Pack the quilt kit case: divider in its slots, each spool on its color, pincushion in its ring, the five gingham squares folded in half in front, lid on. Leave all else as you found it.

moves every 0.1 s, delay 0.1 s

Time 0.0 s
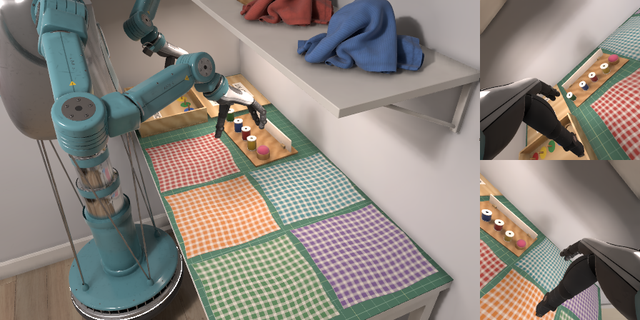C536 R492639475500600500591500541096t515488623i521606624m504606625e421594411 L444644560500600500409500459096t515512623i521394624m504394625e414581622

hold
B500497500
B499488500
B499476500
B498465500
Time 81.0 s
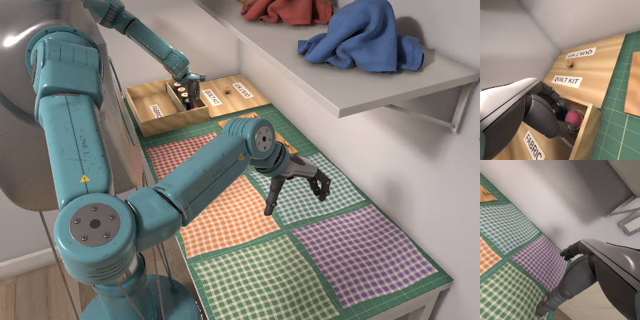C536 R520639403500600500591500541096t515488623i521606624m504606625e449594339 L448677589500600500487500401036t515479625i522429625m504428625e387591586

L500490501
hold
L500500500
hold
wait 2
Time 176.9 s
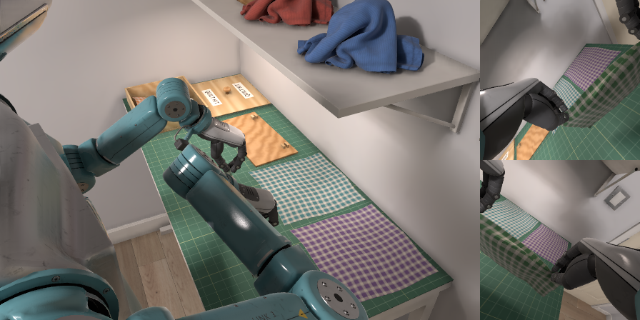C536 R499644388498600510597500525000t515541624i522554625m504554624e515609318 L486643438497600509403499476000t516459623i521444624m504446625e402629420

hold
hold
hold
hold
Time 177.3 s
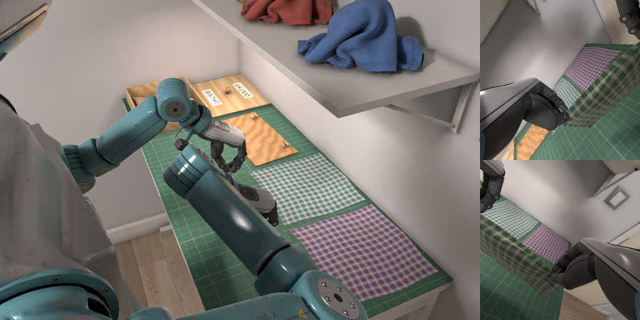C536 R499644388498599510597500526000t515541624i522554625m504554624e515609318 L486643438497600509403499475000t516459623i521444624m504446625e402629420

hold
B500501500
B501505501
B503511501
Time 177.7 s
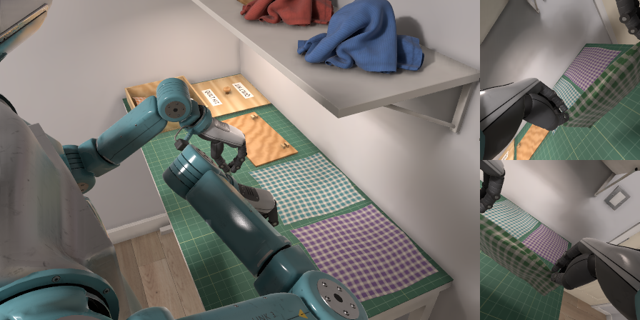C536 R498644389498599510597500526000t515541624i522554625m504554624e515609318 L486643438497600509403499475000t516459623i521444624m504446625e401629421

B505518502
B507524503
B508529504
B510534504
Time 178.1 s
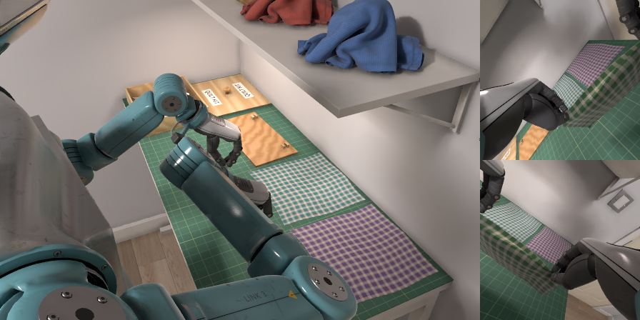C536 R495644397497599510596500526000t515541624i522554625m504554624e512609329 L482643447497600509403499475000t516459623i521444624m504446625e397629430

B511540505
B512545506
B513549506
B515552506
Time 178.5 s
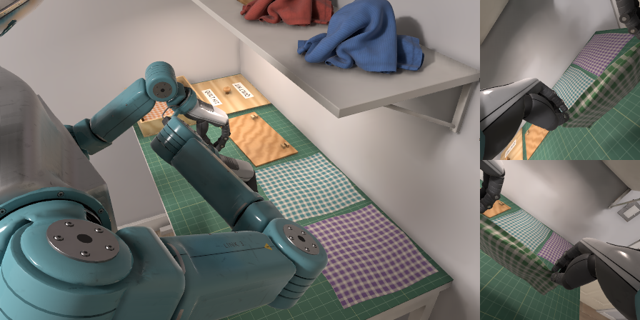C536 R487644416497599510596500528000t515541624i522554625m504554624e505609349 L474643466497600509404499473000t516459623i521444624m504446625e388629448

B516556507
B516560508
B517563508
B518565508
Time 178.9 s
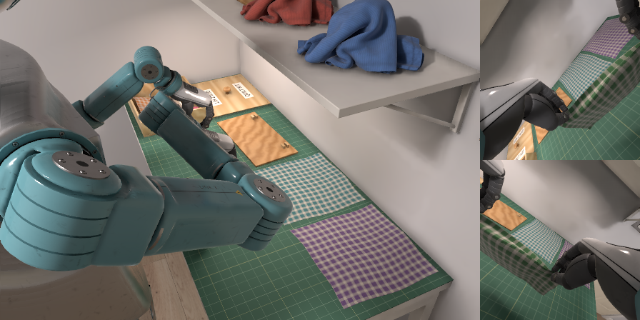C536 R476644443497599510595500530000t515541624i522554625m504554624e495609376 L461643492496600509404499471000t516459623i521444624m504446625e376629473

B518567508
B518569509
B519570509
B519570509
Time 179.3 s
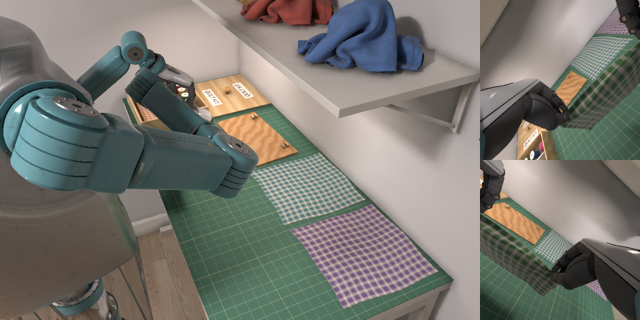C536 R462644473497599510595500532000t515541624i522554625m504554624e482609408 L446643522496600509405499468000t516459623i521444624m504446625e361629501

B519569508
B519568508
R500500500 B519568509
B518566509
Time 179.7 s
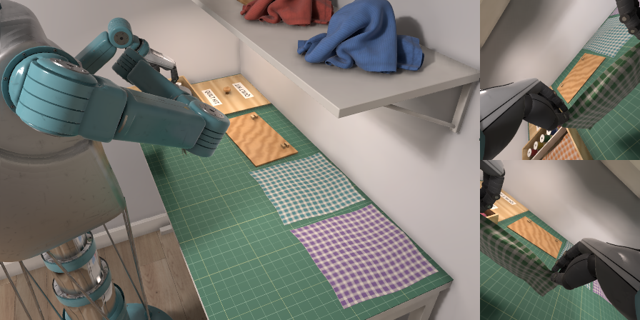C536 R447644504497600509594500535000t515541624i522554625m504554624e469609439 L430643552496600509406499466000t516459623i521444624m504446625e346629529

B517564508
B516561507
B516558507
B515555507
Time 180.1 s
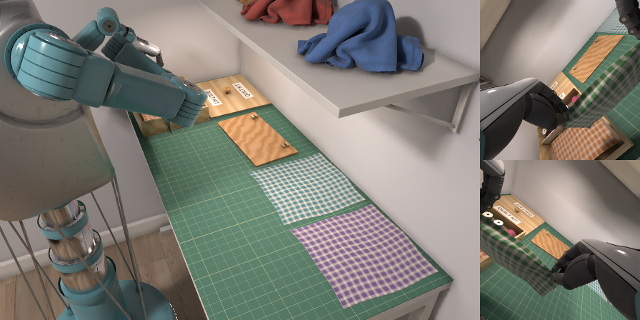C536 R432644531497600509593500537000t515541624i522554625m504554624e456609466 L414643579496600509407499464000t516459623i521445624m504446625e331629553

B514551507
B513546506
B512541505
B510537504
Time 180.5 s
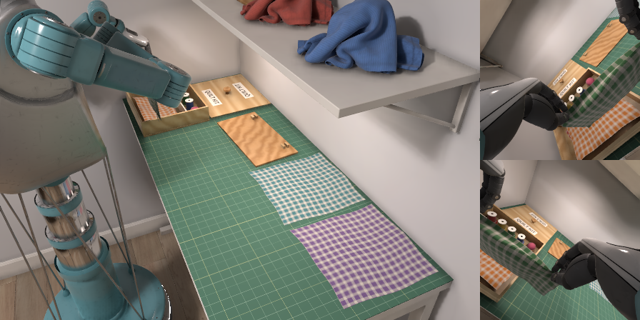C536 R421644553496600509592500539000t515541624i522554625m504554624e446609487 L401643600496600509408499462000t516459623i521445624m504446625e319629572

L501500499 B508532504
B507526503
B506520503
B504514502
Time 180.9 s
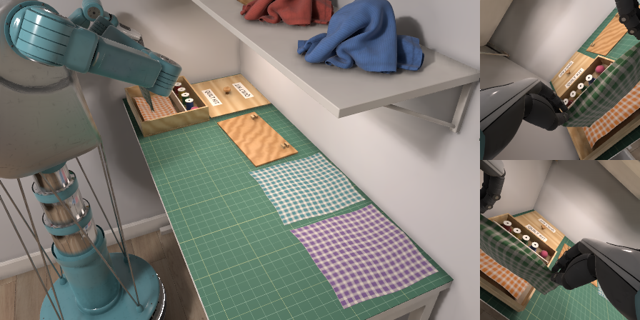C536 R413644566496600509592500540000t515541624i522554625m504554624e440609499 L393643613496600509408499461000t516459623i521445624m504446625e312629582

B502508501
hold
hold
hold
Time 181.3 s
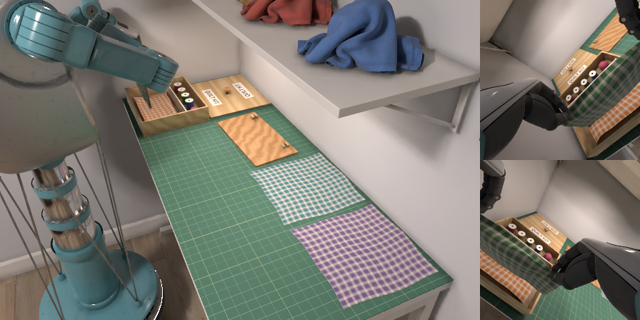C536 R412644568496600509592500540000t515541624i522554625m504554624e439609501 L392643615496600509408499461000t516459623i521445624m504446625e311629584

hold
hold
hold
hold
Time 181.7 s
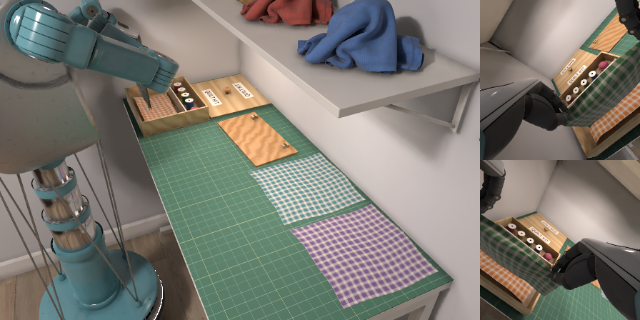C536 R412644568496599509592500540000t515541624i522554625m504554624e439609501 L392643615496600509408499461000t516459623i521445624m504446625e311629584

hold
hold
R495502503 L494503503
R489504506 L488505505500499500500
R486506507 L485507507
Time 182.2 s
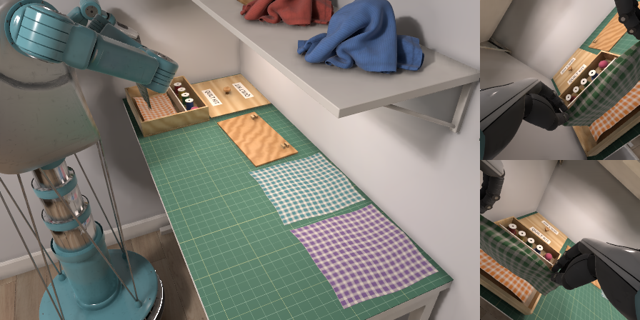C536 R410645570496600509592500540000t515541624i522554625m504554624e437610502 L390644616495600509408499460000t516459623i521445624m504446625e309629584

R487508507e492497508 L485509507
R490512505e497493508 L489513504
R494515503e501492506 L493516503
R497517501e502495503 L497518501
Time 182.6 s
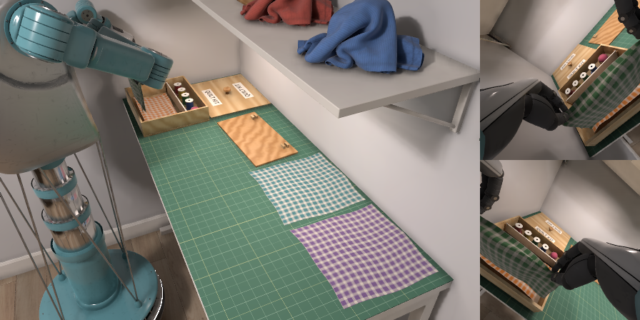C536 R406649572496600509592500540000t515541624i522554625m504554624e436608505 L385649618496600509408499460000t516459623i521445624m504446625e303630582

R499518500e501499500 L499519500
R501518501 L500519500
R502518501 L502519501500499499500
R504518502 L504518502
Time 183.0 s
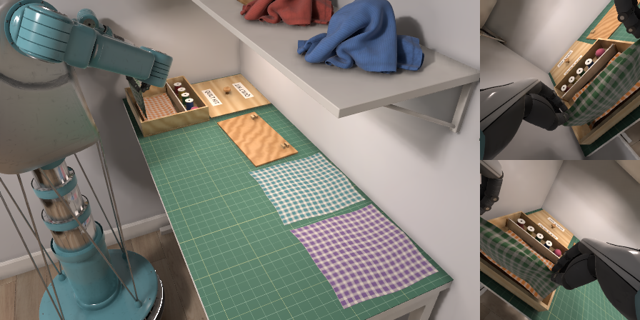C536 R406657572496600509592500540000t515541624i522554625m504554624e435609505 L385657619496600509409500459000t516459623i521445624m504446625e302631579

R507518503 L506517503
R509516504 L509516504501501499500
R510515505501500499500 L510515505
R511514505501500498500 L511514505501500499500
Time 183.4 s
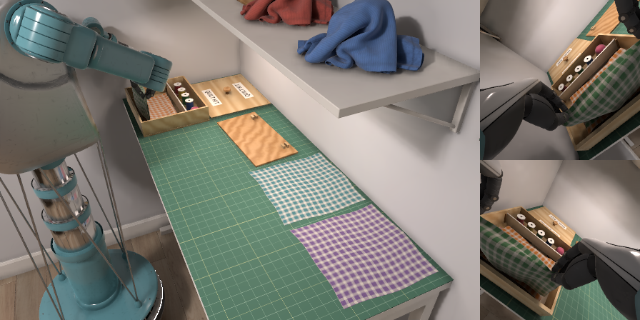C536 R409664574497599509592499540000t515541624i522554625m504554624e435611503 L388664620497600509408501460000t516459623i521445624m504446625e304632578

R511514505501500498500 L511513505501500498500
R511513505501500498500 L511512505501500498500
R509511504 L509511505501500498500
R505506503501500499500 L506507503
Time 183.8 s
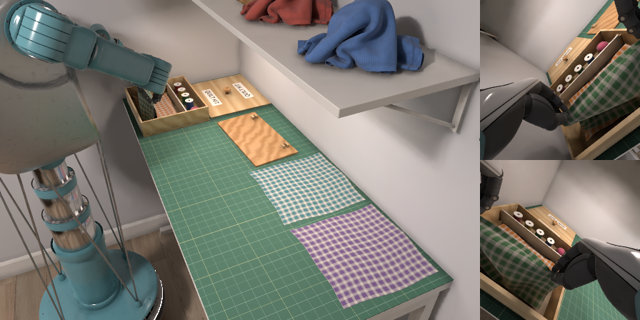C536 R414670576499599510591497540000t515541624i522554625m504554624e435612503 L393669622499599510409503460000t516459623i521445624m504446625e307633577

R502502501
L500500500
hold
hold
R498497499 L497494498
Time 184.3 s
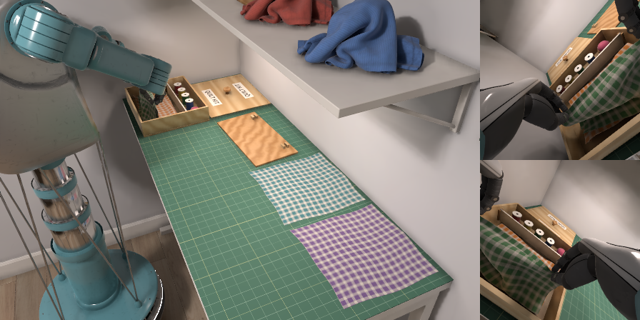C536 R414670576500599511591496540000t515541624i522554625m504554624e435612502 L394670623500599510409504460000t516459623i521445624m504446625e308633577

R496495498 L494489497
R495493498 L493486496t500491497
R495493498 L493486496501500500500
R495493497 L493486496
